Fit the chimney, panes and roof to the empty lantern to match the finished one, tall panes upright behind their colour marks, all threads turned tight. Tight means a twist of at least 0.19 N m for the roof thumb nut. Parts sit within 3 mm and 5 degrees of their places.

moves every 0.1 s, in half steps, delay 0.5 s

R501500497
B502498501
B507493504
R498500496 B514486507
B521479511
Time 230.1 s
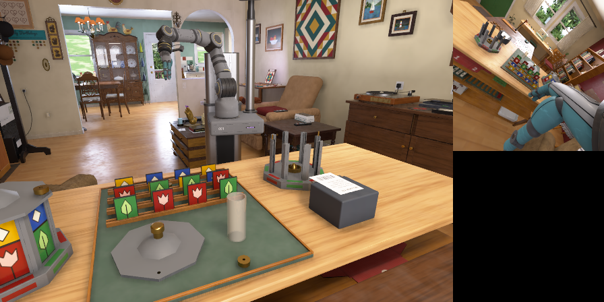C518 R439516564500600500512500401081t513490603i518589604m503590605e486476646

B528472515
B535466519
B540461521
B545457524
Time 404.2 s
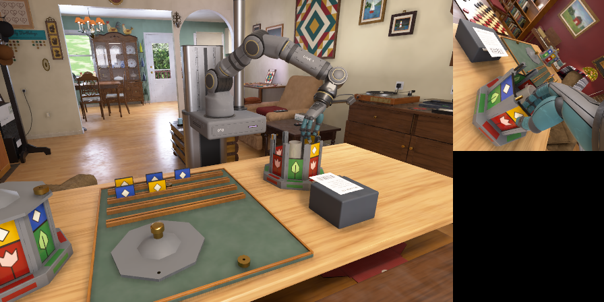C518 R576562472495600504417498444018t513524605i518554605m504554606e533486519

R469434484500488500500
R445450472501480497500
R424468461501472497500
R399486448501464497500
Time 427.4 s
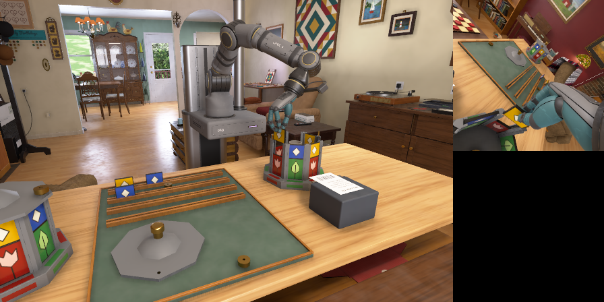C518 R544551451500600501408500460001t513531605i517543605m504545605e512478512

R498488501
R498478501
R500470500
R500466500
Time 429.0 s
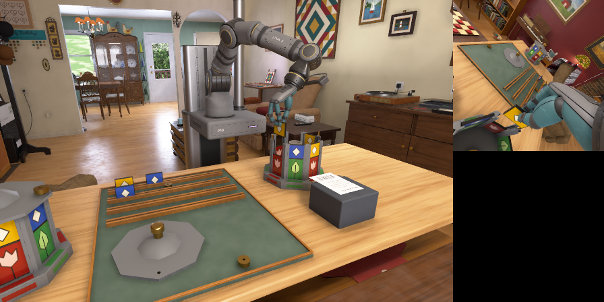C518 R544545451500600501408500460001t513531605i517543606m503546606e512476514

R498510501490488503500
R498516501490488503500
R498518501
R498520501
R499520498
R499518498
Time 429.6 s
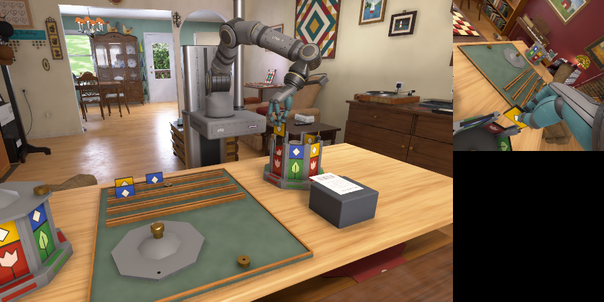C518 R544546451499600500409499459001t513531605i517543606m503546606e512476514

R499516498
R498514501
R498512501
Rt503514495i500494497
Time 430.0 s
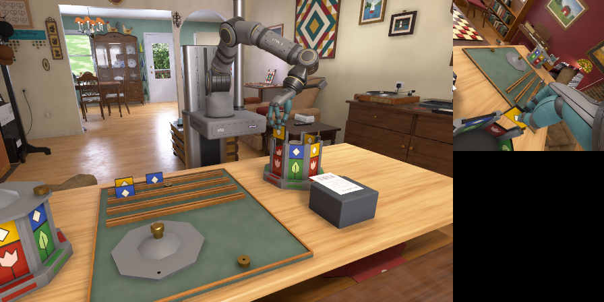C518 R544548451498600497411497455001t513531605i517543606m503546606e511475515

hold
hold
hold
R499506498
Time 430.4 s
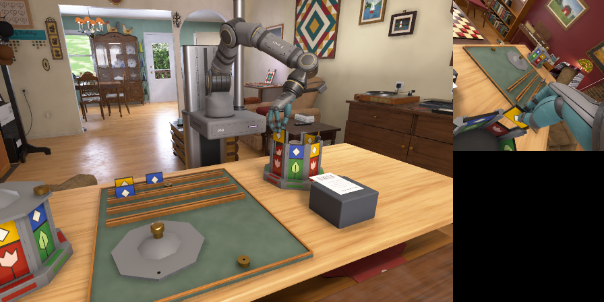C518 R544551451498600497411497455001t513531605i517543606m503546606e512476514

R499512498
R500526500
R500536500
R498542501e501518484
R497544499t502511496i500497499
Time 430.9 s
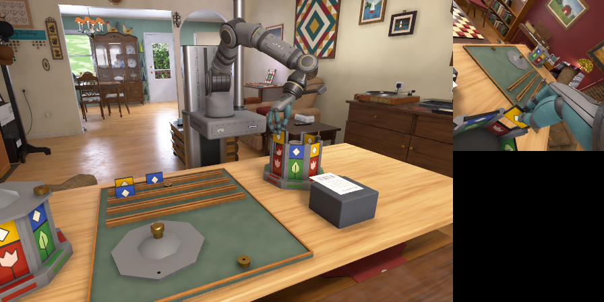C518 R544552451498600497411497455001t513531605i518543606m503546606e512476514

R497536499t501504499i500499500m500499500
R497528499t500499500i500501500m500501500
R497516499t500499500i500501500m500502500
Rt500499500i500502501m500503500
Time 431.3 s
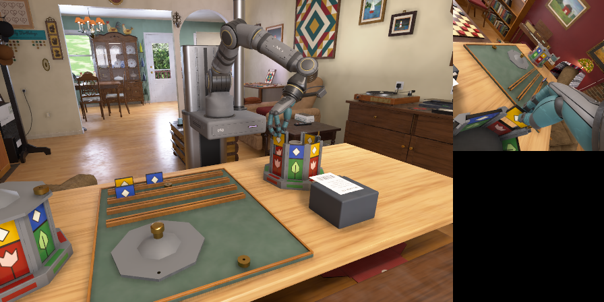C518 R544555451499600496411497455001t513531605i518543606m503546606e513477513

Rt501499500i500504501m500503500
R500502500t501495500i500509501m500505500
Rt501492499i500514500m500506499
Rt500494500i500511500
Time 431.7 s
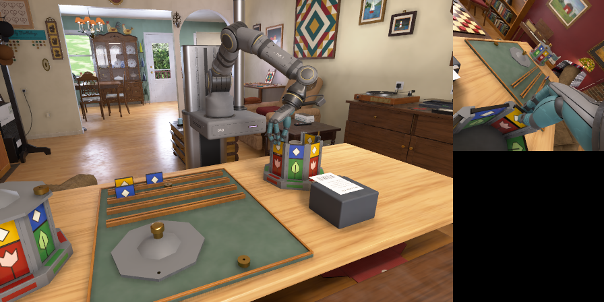C518 R544561451498600497411497455002t512530605i518544606m503546606e513480511

Rt500499500i500504499
R498498501
R498490501
R498480501
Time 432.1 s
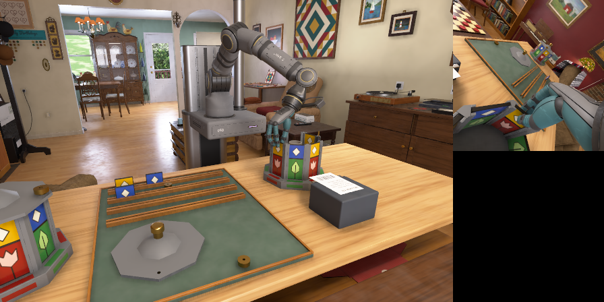C518 R544562451498600496411497455008t513527605i518547607m503550606e513480511

R499460498
R497444499
R492434497500496500500
R482438500500492500500
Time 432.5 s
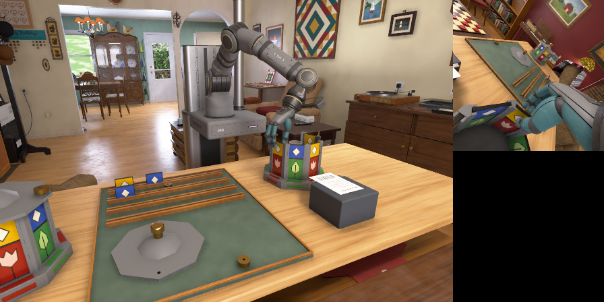C518 R544562451498600496411497455020t513523605i518555606m503555605e513480511

R465452498500484500500
R449470497500478500500
R427490495503470501500
R410506495503462501500
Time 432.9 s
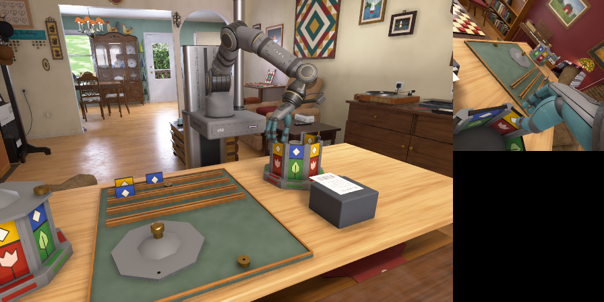C518 R544558451498600496411497455019t513524605i518555606m503555605e512478512

R392518495503454501500e438456545
R381526496501450502500e438458550
R376530494501448502500
R374532495501446502500
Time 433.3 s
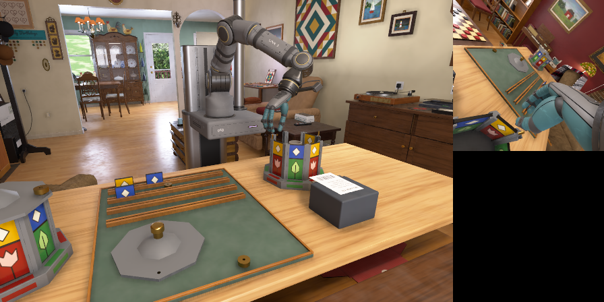C518 R540550450499600496414497449019t513524605i518555606m503555605e509473516

R374532495503446501500
R372532496503446501500
R374532495503446501500
R374534495503446501500
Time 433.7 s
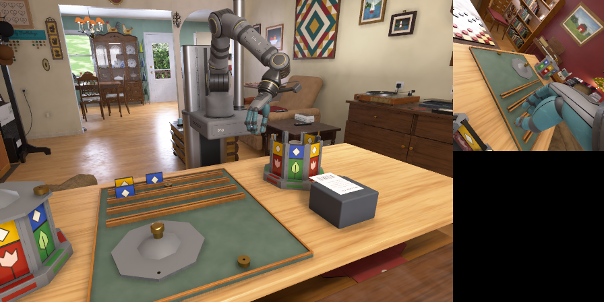C518 R525551449499600497427497432019t513524605i518555606m503555605e500466523

R374534495502444499500
R374534495502444499500
R376536494502446499500
R377536493503446501500
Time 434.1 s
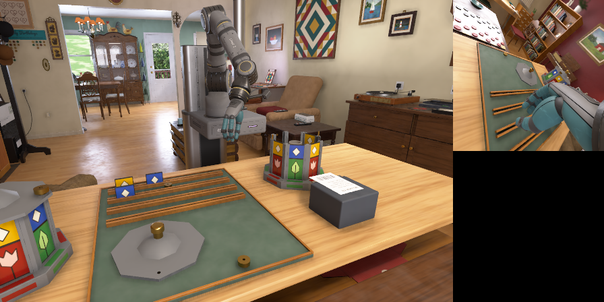C518 R506556448499600498449497414019t513524605i518555606m503555605e492462530

R376534491500446500500
R374528491500446500500
R372520492497448499500
R376516491497452499500
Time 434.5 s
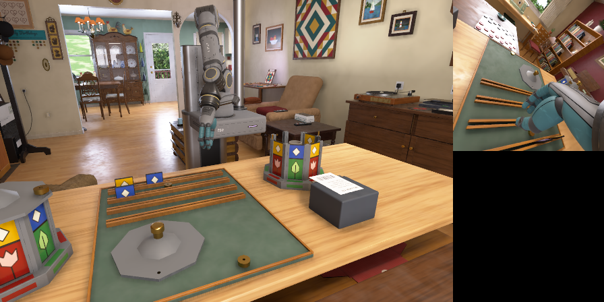C518 R487562447499600499476499403019t513524605i518555606m503555605e485462531

R392516495497456499500
R411520496497462499500
R434528498497470499500
R456536498500480500500
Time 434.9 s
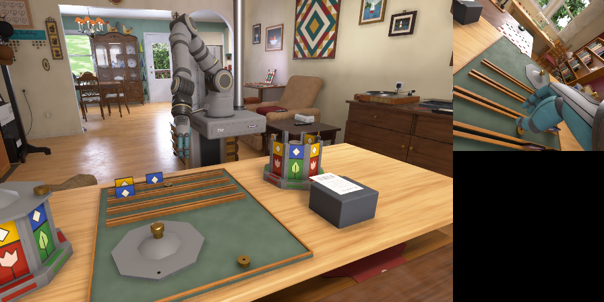C518 R469568446499600502505502400019t513524605i518555606m503555605e459473533

R475538499500488500500
R488534499
R497524499
hold
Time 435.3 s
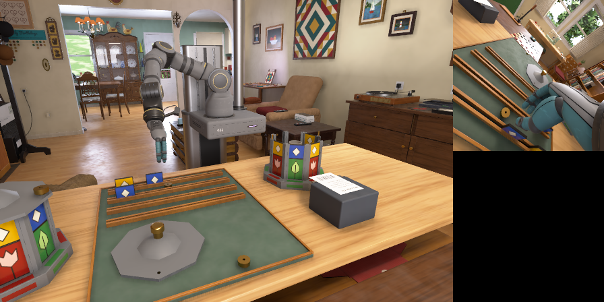C518 R452571445500600500528500404019t513524605i518555606m503555605e438495542

hold
hold
hold
hold
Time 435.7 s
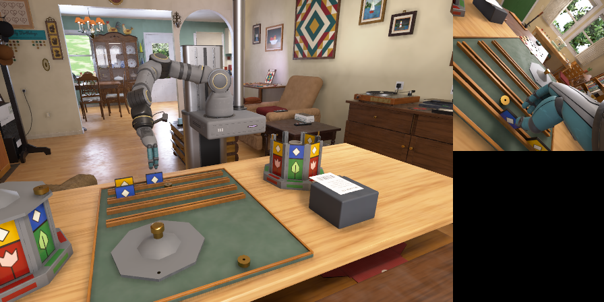C518 R446576445500600500537500407019t513524605i518555606m503555605e434504542

hold
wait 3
R502504499
R502512499t500505500i500496500m501498501
R502524499t500507500i500494500m501496501
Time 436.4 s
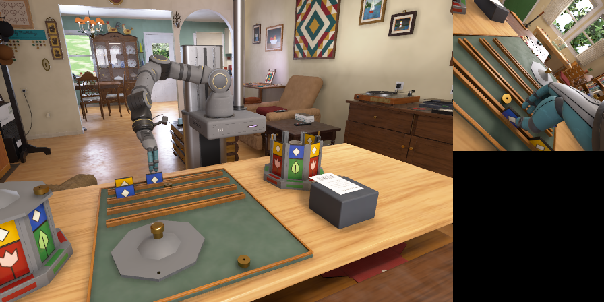C518 R446578445500600500537500407019t513524605i518555606m503555605e434505542

R502532499i500494499m500495500
R502534499t500506500i500493500m500494500
R502528499t500506500i500494500m500494500
Rt500506500i500495500m500495500
Rt500501499i500498499m500494499
R502504499t500506498i500495498m500499499
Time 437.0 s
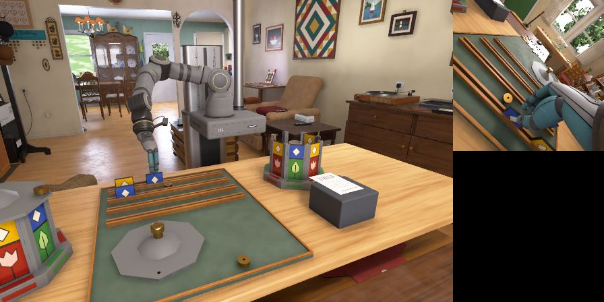C518 R446580445500600500537500407011t513528605i518551606m504552606e434506541

Rt501511496i499493498m500498499
Rt501516494i499491497m500498498
Rm500497498
hold
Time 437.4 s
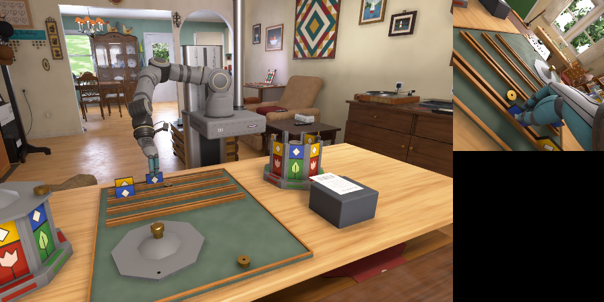C518 R446584445500600500537500407002t513532606i518546606m503547606e434508541

Ri499490496m501496498
hold
R502494499e499502503
R502484499e499496507
